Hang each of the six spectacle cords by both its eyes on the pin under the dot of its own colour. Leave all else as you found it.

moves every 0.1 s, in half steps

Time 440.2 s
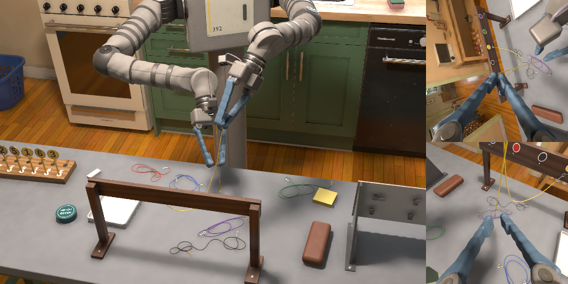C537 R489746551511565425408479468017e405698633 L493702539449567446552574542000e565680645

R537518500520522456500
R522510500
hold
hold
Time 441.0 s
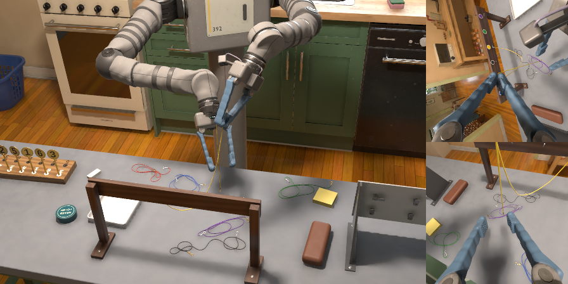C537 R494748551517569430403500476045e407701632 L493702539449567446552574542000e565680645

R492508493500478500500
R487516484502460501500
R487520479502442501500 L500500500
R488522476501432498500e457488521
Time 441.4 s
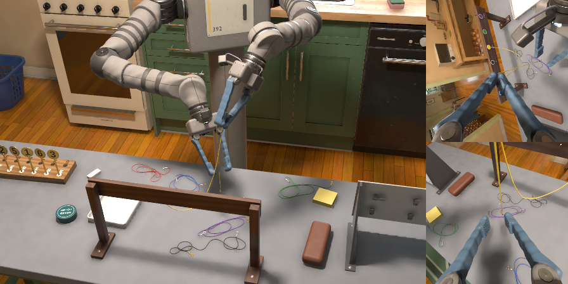C537 R492751549532570436411499455030e402701634 L494702539449567446552574542000e565680645

R489522474499430497500e468484515
R492520471499432497500e489492506
R497518471499432497500e510516497
R503518471499432497500e532538490
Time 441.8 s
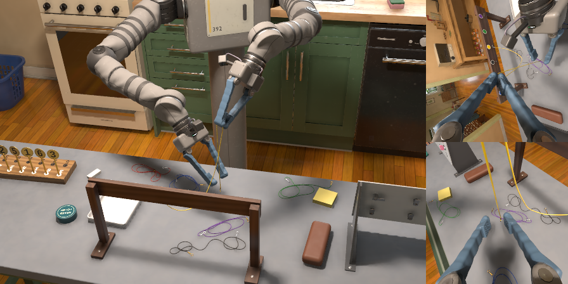C537 R491755545551571451431500428030e399700636 L494702539449567446552574542000e565680645

R508520475499430497500
R515520478497428497500
R517518485497438497500
R516514492497452497500
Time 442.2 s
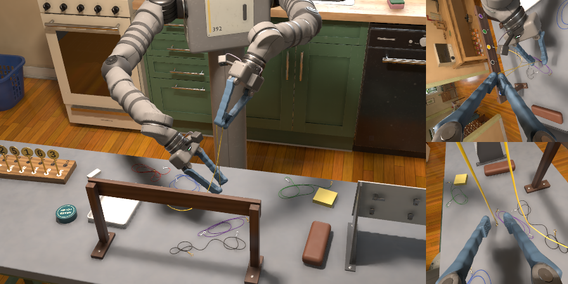C537 R492758541566570474463500407030e410707632 L494702539449567446552574542000e565680645

R510508497498472499500
hold
hold
hold
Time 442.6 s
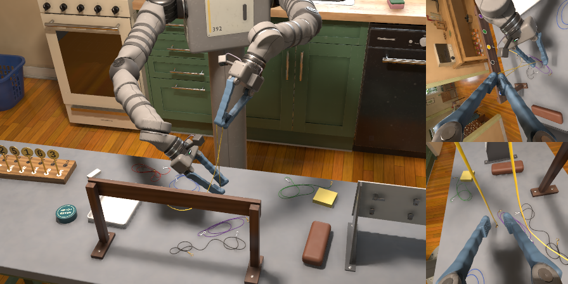C537 R493759541570569482475500403030e417709630 L494702539449567446552574542000e565680645

hold
hold
hold
R500500500500500500486
hold
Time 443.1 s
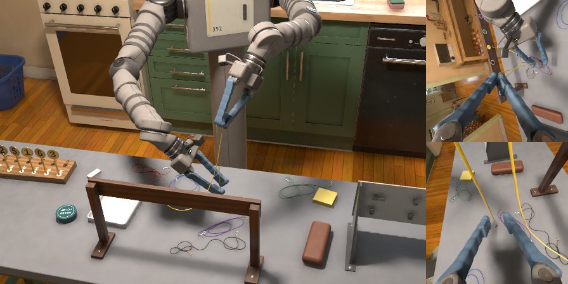C537 R493759540569570482475500403030e417708630 L494702539449567446552574542000e565680645

hold
hold
hold
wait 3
R500500500500500500484
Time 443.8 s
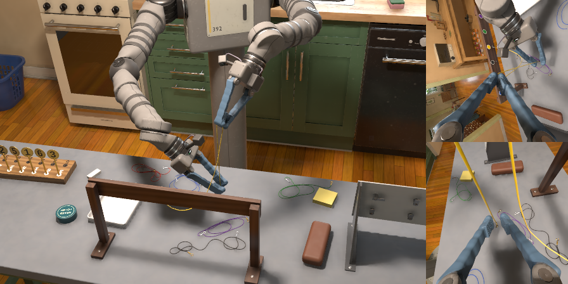C537 R493759541570569482475500403016e417708630 L494702539449567446552574542000e565680645

hold
hold
hold
hold
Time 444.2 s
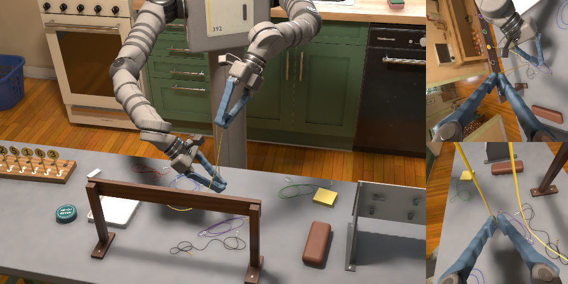C537 R493759541570569482475500403001e417708630 L494702539449567446552574542000e565680645

hold
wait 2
R490496503489498500500 L500504496
R478492506475498498500 L497510490497500503500
R456482512450496501500 L493518480493500506500
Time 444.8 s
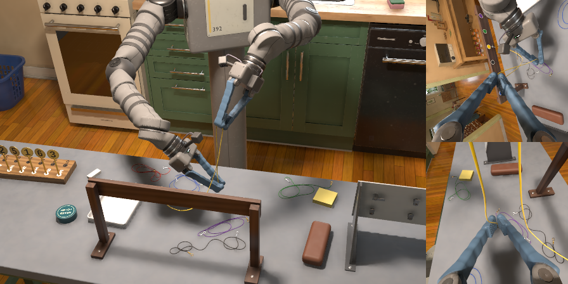C537 R492758541569569479475495403001e414709631 L494702538449566446552575542000e565681645

R439474518429496505500 L492528471490500509500
R426464522410498515500 L490536466488500513500
R422460522401500524500e361494590 L490542466486500514500
R432458518409500532500e393488577 L490548472486500514500
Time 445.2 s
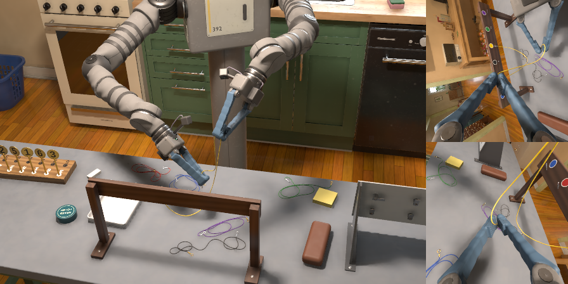C537 R481754543564558450478452415001e391712644 L492708533445560442547580537000e563686645

R446460515421502535500e428510564 L492550477487498512500e513546501
R456464508430504538500e459544557 L492554484487498512500e514548502
R453464498431510547500e480566550 L492562484486498514500
R446458489429516557500 L491572485485500515500
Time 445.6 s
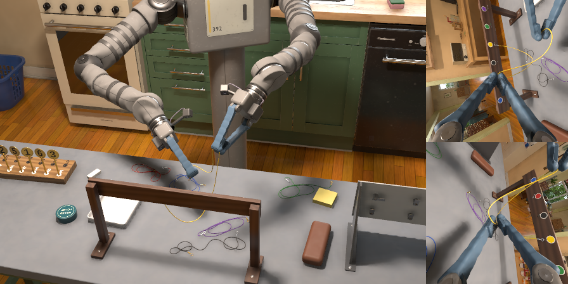C537 R471748545550543425495415447001e382716653 L490718530441550437541586530000e565694645

R440454482428522570500 L490580487482500517500
R437450479429528577500 L490584487482500517500
R439452475436534586500 L490584487482500517500
R441456469444538594500 L490578487483500515500
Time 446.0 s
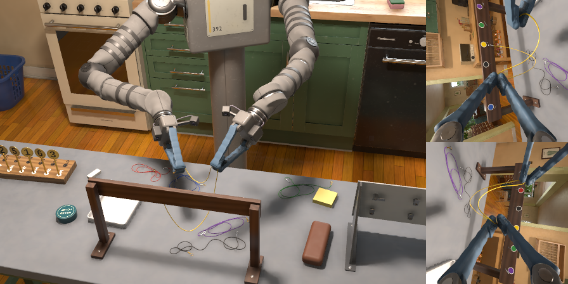C537 R462741542523528407530407480001e383725657 L489731528436538433533592522000e565707647

R450464453453542599500 L491564490486500514500
R460474434463544601500 L495548491489498511520
R469484418474544595500 L495530496
R477490413482542586500 L499516497
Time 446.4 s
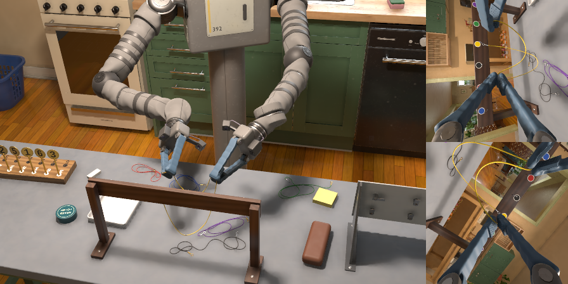C537 R455737531490511401571431485001e395730650 L487739527435531431527595517000e561715649

R481494419491534563500
R485496431495524543500
R488498450
R491500464
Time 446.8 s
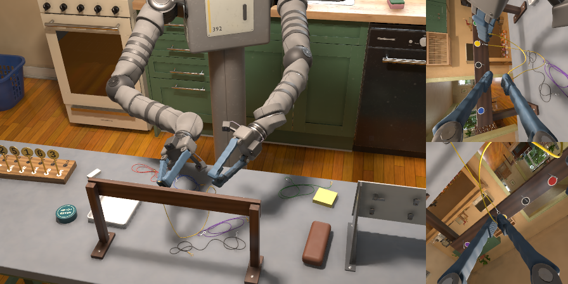C537 R453736521476503403583449478001e408730642 L488739526435531431527595517020e561716649

hold
hold
hold
hold
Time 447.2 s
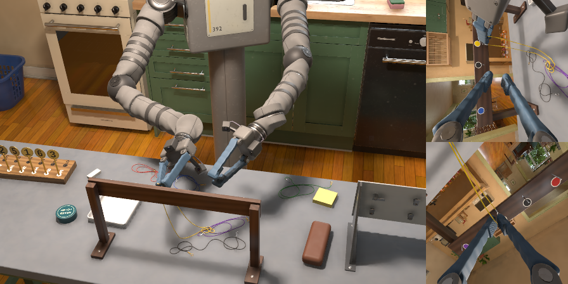C537 R452736519475503403583450477001e410730641 L487739526435531431527595517020e561716649

hold
R503500499
R506498496
R511498494
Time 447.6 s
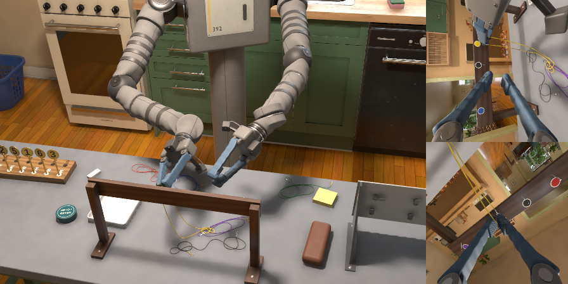C537 R453736519475503403583450477001e410730641 L487739526435531431527595517020e561716649

R514496493e513492490
R516498493
R514498493
R507502492
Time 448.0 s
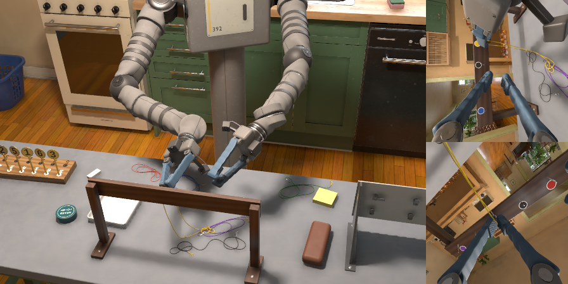C537 R455736517475503403583450477001e412729639 L488739526435531431527595517020e561716649

R501504492
R499506491
R499506491
R499506491
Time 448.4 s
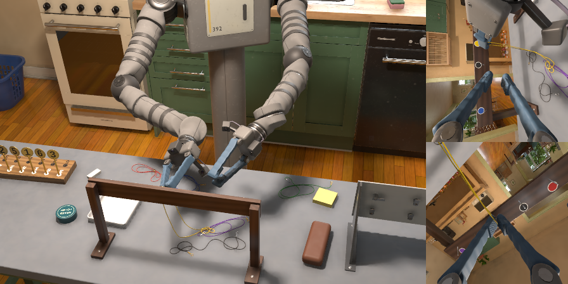C537 R455736516475503403583450477001e414729639 L488739526435531431527595517020e561716649

R497506490
R496508488
R497510486
R496510488
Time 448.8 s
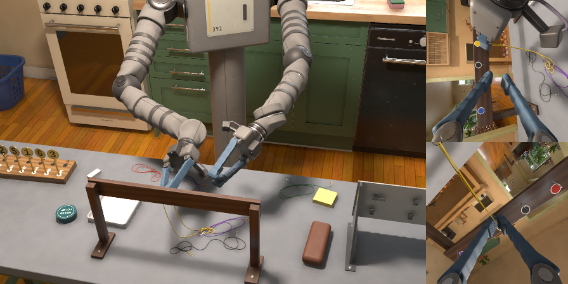C537 R455738514475503403583450477001e415728638 L487739526435531431527595517020e561716649

R496508490
hold
hold
hold
hold
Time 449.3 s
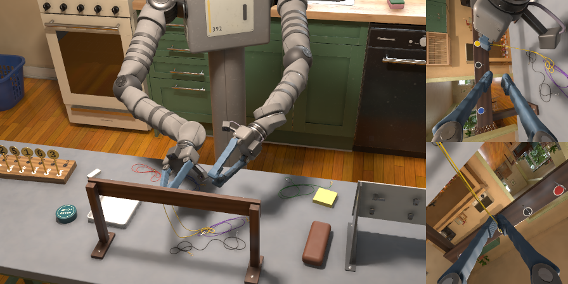C537 R454739513475503403583450477001e415728638 L487739526435531431527595517020e561716649

hold
R500500500500500500510
R500500500500500500507
hold
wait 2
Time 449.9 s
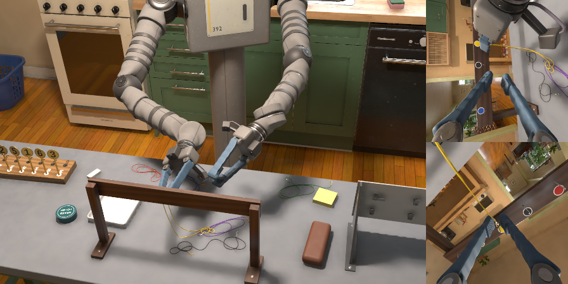C537 R454739513475503403583450477013e415728638 L487739526435531431527595517020e561716649

hold
R501500503
R502502505
R506504511
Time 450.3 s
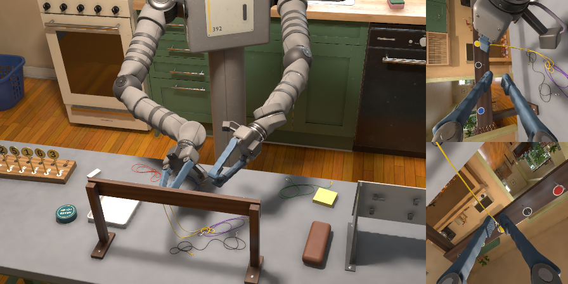C537 R455739513475503403583450477013e415729638 L487739526435531431527595517020e561716649

R509508519
R511506531
R508496544
R503482555
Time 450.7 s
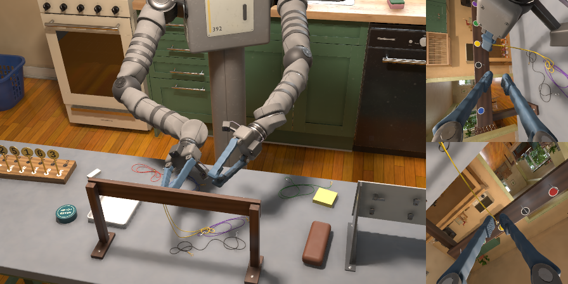C537 R456739517475503403583450477013e414730640 L488739526435531431527595517020e561716649

R499470565
R495462565
R494466558
R494474541
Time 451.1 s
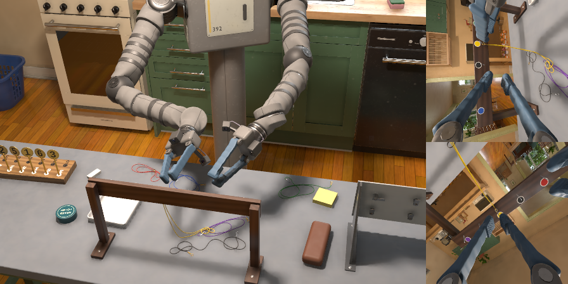C537 R456734528475504403583450477013e407732644 L487739527435531431527595517020e561716649

R496484524
hold
hold
hold
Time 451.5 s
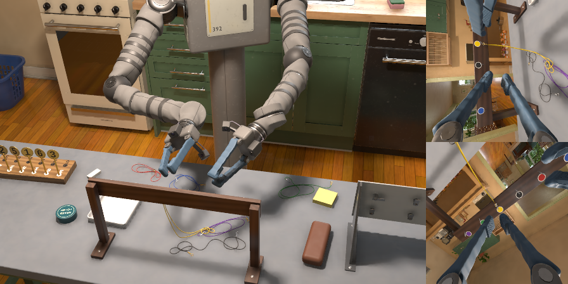C537 R455732531475503403583450477013e405732645 L487739527435531431527595517020e561716649

R513508499506500492487e511498494 L511504509493502486500
R530520500513502479500e526504489 L527510520485506472500
R556536501524504462500 L551520538474512446500
R578550504534508445500 L572532556463520427500e627492511
